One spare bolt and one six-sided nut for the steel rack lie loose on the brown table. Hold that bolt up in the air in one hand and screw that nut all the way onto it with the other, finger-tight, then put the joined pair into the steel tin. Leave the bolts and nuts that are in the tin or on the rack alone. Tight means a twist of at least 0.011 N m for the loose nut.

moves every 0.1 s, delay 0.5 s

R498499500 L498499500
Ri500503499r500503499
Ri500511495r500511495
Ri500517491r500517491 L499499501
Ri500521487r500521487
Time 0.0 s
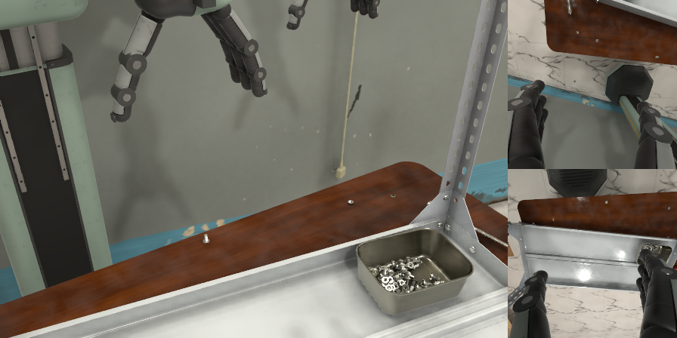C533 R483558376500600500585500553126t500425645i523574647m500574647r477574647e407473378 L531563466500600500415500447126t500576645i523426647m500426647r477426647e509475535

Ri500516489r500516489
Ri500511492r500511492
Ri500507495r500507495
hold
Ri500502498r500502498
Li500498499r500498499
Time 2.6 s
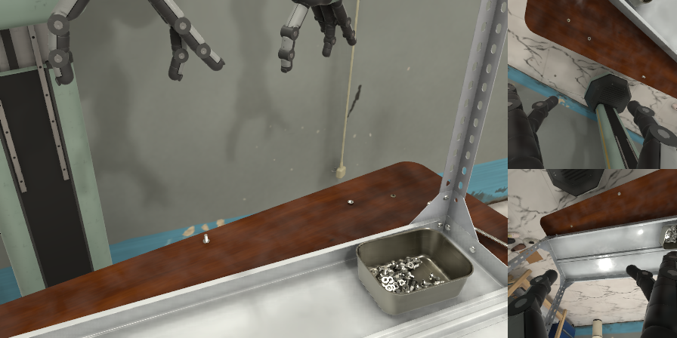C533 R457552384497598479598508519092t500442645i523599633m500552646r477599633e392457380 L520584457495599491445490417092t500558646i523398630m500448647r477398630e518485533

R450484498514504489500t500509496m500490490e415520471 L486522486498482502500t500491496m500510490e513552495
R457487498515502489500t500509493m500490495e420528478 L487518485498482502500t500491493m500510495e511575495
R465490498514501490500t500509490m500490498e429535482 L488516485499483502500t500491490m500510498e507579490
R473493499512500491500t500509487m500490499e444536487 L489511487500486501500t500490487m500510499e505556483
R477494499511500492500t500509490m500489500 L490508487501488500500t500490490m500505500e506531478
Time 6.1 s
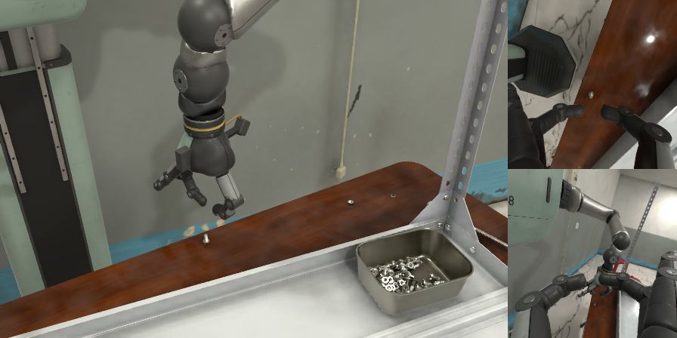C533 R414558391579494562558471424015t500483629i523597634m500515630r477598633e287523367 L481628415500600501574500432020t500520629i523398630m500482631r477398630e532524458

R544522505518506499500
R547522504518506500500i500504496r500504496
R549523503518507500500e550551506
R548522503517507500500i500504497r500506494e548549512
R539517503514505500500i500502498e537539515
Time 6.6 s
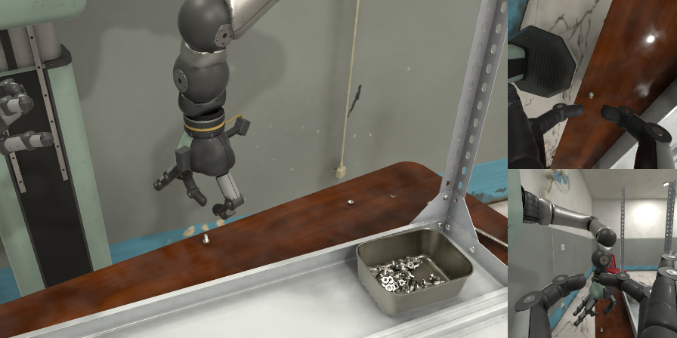C533 R435570394584471546548499412015t500483629i523598633m500515630r477598633e312544352 L481628415500600501573500432020t500520629i523398630m500482631r477398630e532524457

R528512502510504500500i500504497e526527514
R514505501505502500500i500502498r500504496e514513508
R504501501i500501499e505505502
Re501501500
Ri500502498
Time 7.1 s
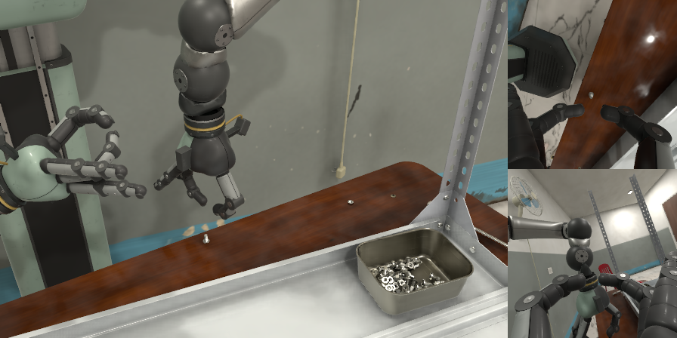C533 R461583395588458525538529412015t500483629i523601631m500515630r477599632e336569356 L482628416500600500573500432020t500520629i523398630m500482631r477398630e532524457

hold
Rr500504496
hold
R499499501 L499499501
hold
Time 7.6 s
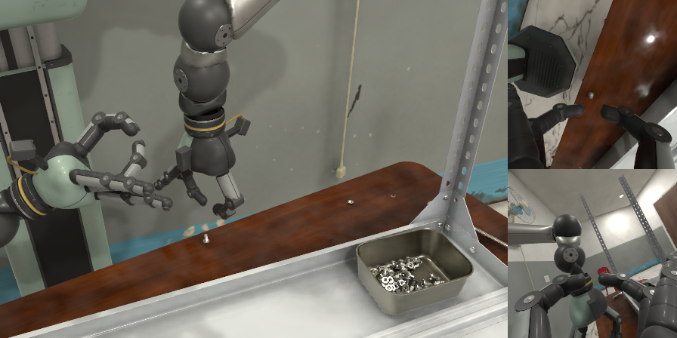C533 R463583395588458522537531413015t500483629i523601631m500515630r477598633e339573358 L481628416500600501574500432020t500520629i523398630m500482631r477398630e532524458

Rr500504496
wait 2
L497507499
Rr500504496 L495516498
R499500501 L494522497
L494523497
L495518498
Rr500504496 L498510500499500500500
L499508501
L499508501
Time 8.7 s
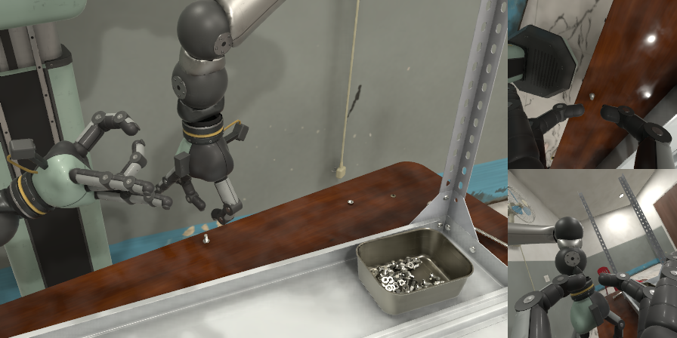C533 R463583395588458522537531413015t500483629i523601631m500515630r477598633e339573358 L480633415500600501574500432020t500520629i523398630m500482631r477398630e530528455

L499506500
Rr500504496 L500503500
L500501501
hold
hold
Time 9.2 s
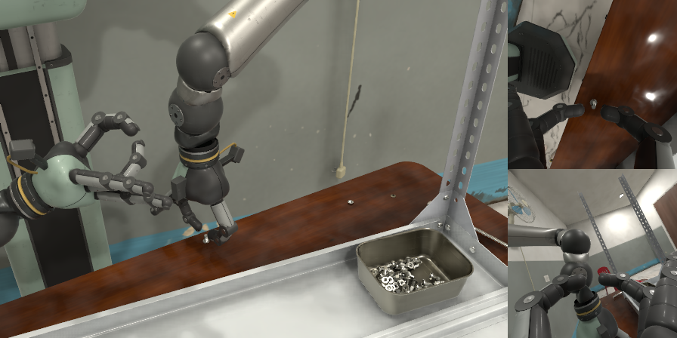C533 R463584395588458522537531413015t500483629i523601631m500515630r477597634e339573358 L479641414500600500574500432020t500520629i523398630m500482631r477398630e529533453

Rr500504497
Lt500498500m500502500
Lt500495500m500505500
Rr500504496
Lt500496500m500505500
Rr500504497 Lt500496500m500505500
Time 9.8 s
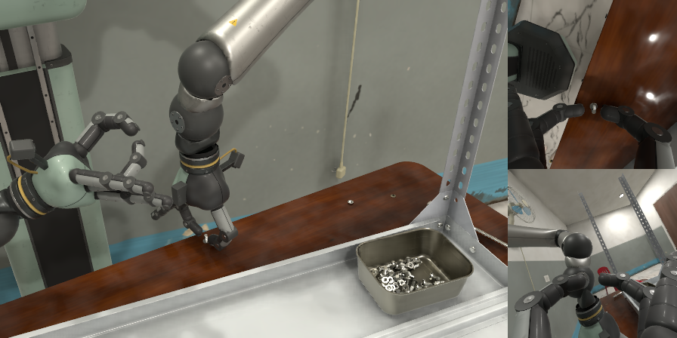C533 R463584395588458522537531413015t500483629i523601631m500515630r477597634e339573358 L479643414500600500574500432020t500520629i523398630m500482631r477398630e529533454

Rr500502498 Lm500505500
Rr500504497 Lt500496500m500505500
Rr500502498 Lt500496500m500505500
Rr500501499 Lt500500499m500501499
Lt500499498i500501501m500503498r500501501
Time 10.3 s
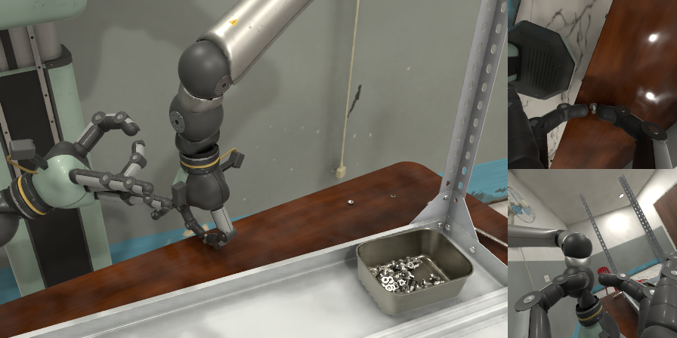C533 R463584395588458522537531413015t500483629i523601631m500515630r477600632e339573358 L479643414500600500574500432008t500515629i523398630m500488631r477398630e529533454

Rr500502498 Li500503502r500503502
Lt500498498i500504503m500504498r500504503
Lt500498499i500503503r500503503
Li500506505r500506505
hold
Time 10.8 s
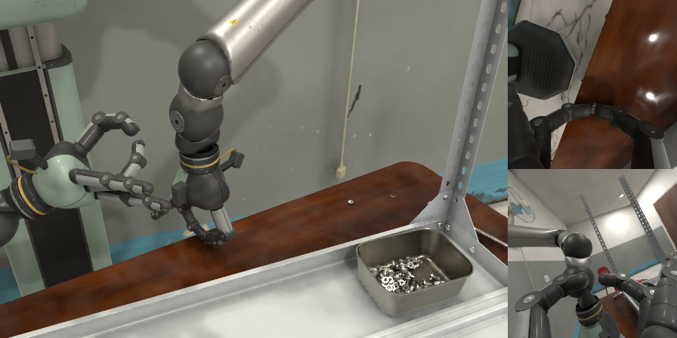C533 R463584395588458522537531413015t500483629i523601631m500515630r477601631e339573358 L479643414500600500574500432003t500513629i523398630m500492631r477398630e529533454

Li500503502r500503502
L499492501
L499484501
L499478500i500502501r500502501
L500475500
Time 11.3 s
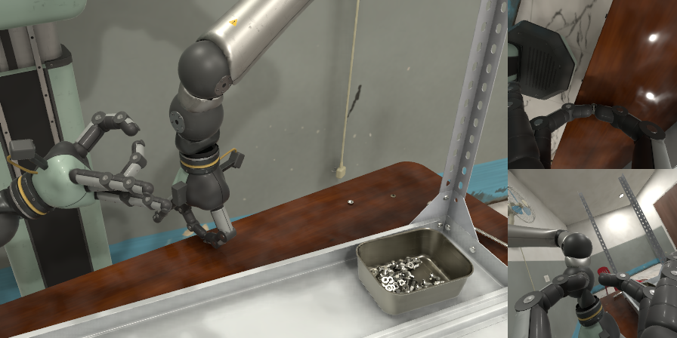C533 R463584395588458522537531413015t500483629i523601631m500515630r477601631e339573358 L479643414500600500574500432002t500512629i523405636m500492630r477405636e529533454

L500477499502496503500
L501480497504492507500
L502483496506490510500
L503485495506489512500
L502485496506488512500
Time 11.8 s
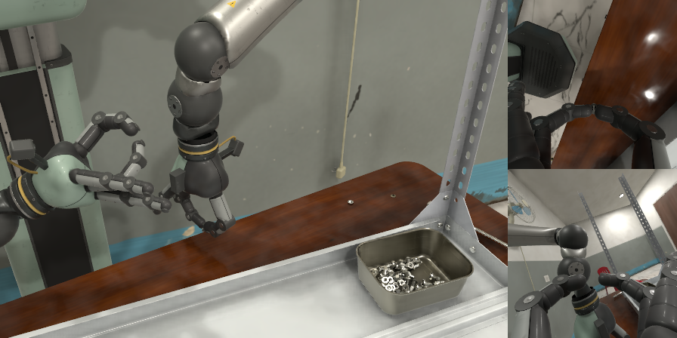C533 R463584395588458522537531413015t500483629i523601631m500515630r477601631e339573358 L479633414499600500574500433002t500512629i523408637m500492630r477408637e530529455

L503485496506488512500
L504485497506488511500
L504485497505487511500
L504485498505487512500
L504486499505487512500e504496511
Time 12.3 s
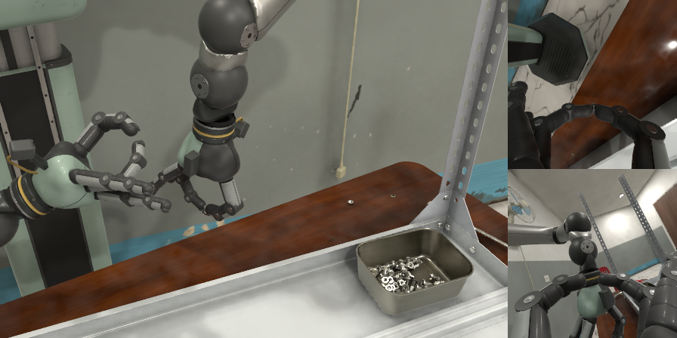C533 R463584395588458522537531413015t500483629i523601631m500515630r477601631e339573358 L480624412478597508584523450002t500512629i523409638m500492630r477409638e533525461

L504486499505487511500e503498512
L504485499505488511500
L504485499505488512500
L504485499505487512500
L503485499505487511500
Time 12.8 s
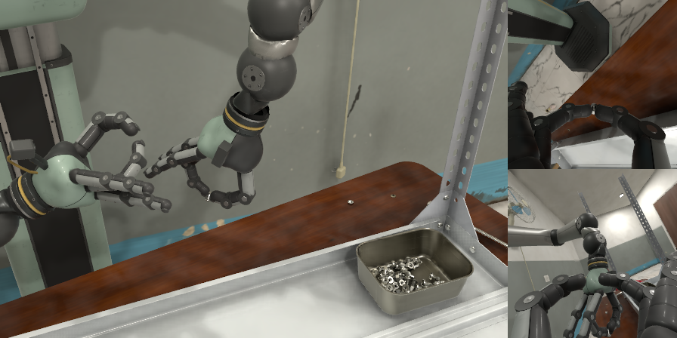C533 R463583395588458522537531413015t500483629i523601631m500515630r477601631e339573358 L482616410455589509585546475002t500512629i523409638m500492630r477409638e535524469

L502484499505488511500
L501483498505488512500
L500481497505488512500
L499479496505488512500
L497476494505487512500
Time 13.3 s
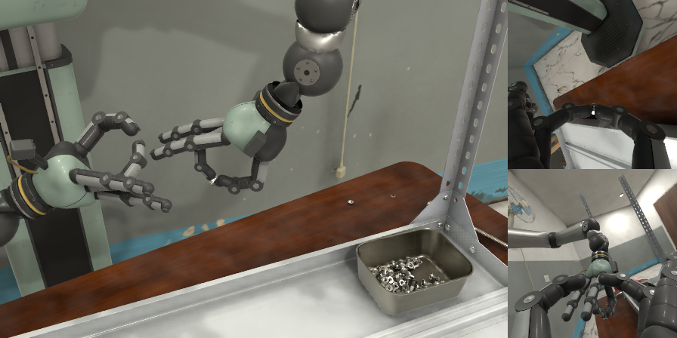C533 R463584395588458522537531413015t500483629i523601631m500515630r477601631e339573358 L484608409435576504576565500002t500512629i523409638m500492630r477409638e537525477

L493472492506487513500
L490468490506488512500
L489466489506488511500
L487465488505488511500
L482471488505489510500
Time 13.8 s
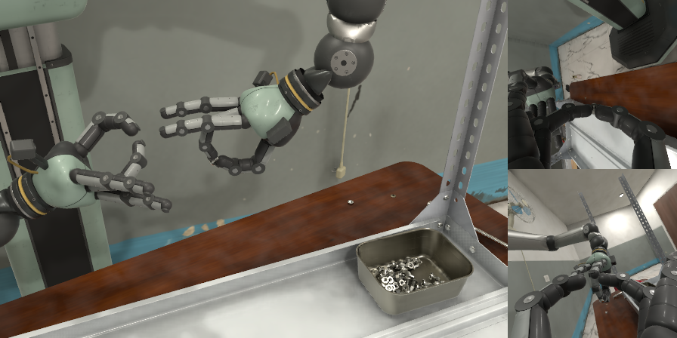C533 R463584395588458522537531413015t500483629i523601631m500515630r477601631e339573358 L484598407421562494559578520002t500512629i523409638m500492630r477409638e537527484

L476481488504491508500e499505506
L475495491502494504500
L478504495
L487505497
hold
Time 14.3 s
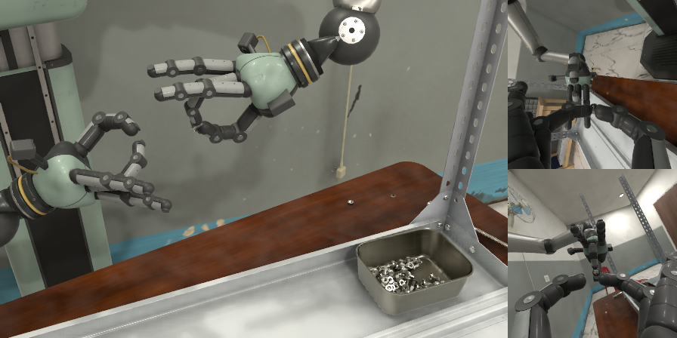C533 R463584395588458523537531413015t500483629i523601631m500515630r477601631e339573358 L478580400413545481535584540002t500512629i523409638m500492630r477409638e537529491

L499499501
hold
L498500501
L495501500500500498500
L491501499501501497500
